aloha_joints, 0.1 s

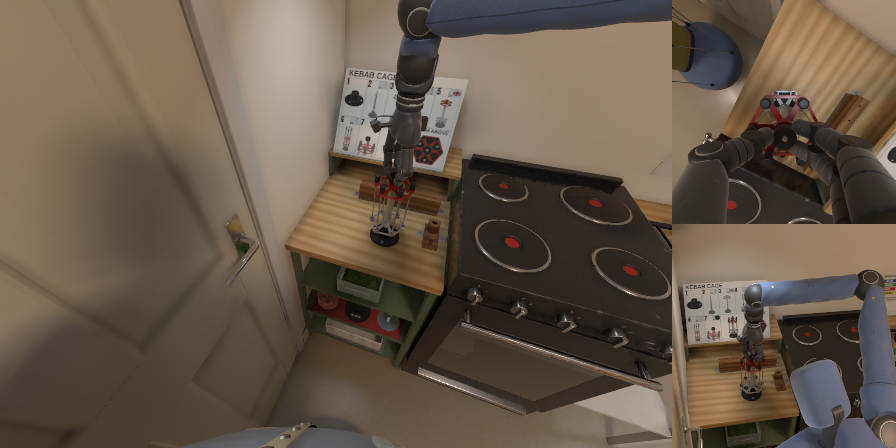R joints 118 26 -108 104 -79 22 152, 739 -68 252, 0 -1 -100, 97 25 0, 21, tips 0 -24 176, 15 19 178, -15 19 178. Torso joints 657. Base. Camera 137 8 655, 69 10 -71, 15 -99 0
[2.053, 0.446, -1.893, 1.822, -1.370, 0.385, 2.659, 0.14, 0.000, -0.024, 0.176, 0.015, 0.019, 0.178, -0.015, 0.019, 0.178, 0.657, 0.000, 0.000, 0.000]

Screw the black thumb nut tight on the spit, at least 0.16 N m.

[2.037, 0.450, -1.871, 1.820, -1.389, 0.377, 2.937, 0.15, 0.000, -0.026, 0.176, 0.015, 0.022, 0.178, -0.015, 0.021, 0.178, 0.658, 0.000, 0.000, 0.000]
